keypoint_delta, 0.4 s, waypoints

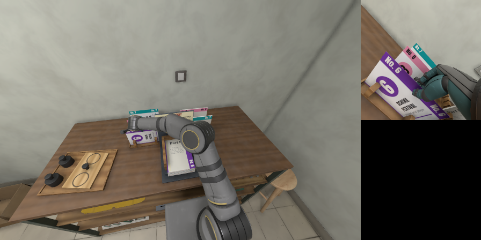R -237 549 521, -2 99 14, -17 -14 98, 3, tips 13 31 104, 18 47 106, 4 46 105. Base. Camera 696, 0 67 74, 100 0 0

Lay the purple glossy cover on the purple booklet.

R500491500499498504501500495t500509498i499491499m500496500 B500500500
